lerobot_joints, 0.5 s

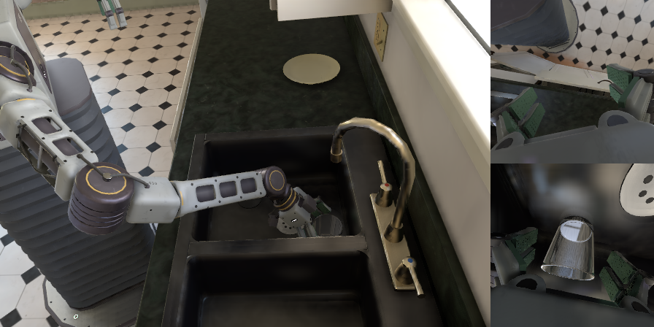R joints 41 69 -68 79 -144 43 -107, 624 -623 801, 50 -36 -79, 59 81 0, 112. L joints 104 52 -78 133 -68 100 -96, 350 127 1200, 0 0 -100, 0 100 0, 112. Torso joints 409. Camera 229 -1151 1702, 26 67 -69, 89 -44 -10
{"right_j1.pos": 41.2, "right_j2.pos": 68.5, "right_j3.pos": -68.3, "right_j4.pos": 79.5, "right_j5.pos": -144.0, "right_j6.pos": 42.9, "right_j7.pos": -107.4, "right_grip.pos": 100, "left_j1.pos": 104.3, "left_j2.pos": 52.0, "left_j3.pos": -78.5, "left_j4.pos": 132.8, "left_j5.pos": -67.9, "left_j6.pos": 100.3, "left_j7.pos": -96.3, "left_grip.pos": 100, "t1.pos": 408.9}

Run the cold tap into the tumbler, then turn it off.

{"right_j1.pos": 41.1, "right_j2.pos": 81.4, "right_j3.pos": -64.9, "right_j4.pos": 97.6, "right_j5.pos": -142.2, "right_j6.pos": 49.5, "right_j7.pos": -96.9, "right_grip.pos": 43, "left_j1.pos": 104.2, "left_j2.pos": 52.0, "left_j3.pos": -78.5, "left_j4.pos": 132.7, "left_j5.pos": -67.9, "left_j6.pos": 100.3, "left_j7.pos": -96.4, "left_grip.pos": 100, "t1.pos": 408.9}
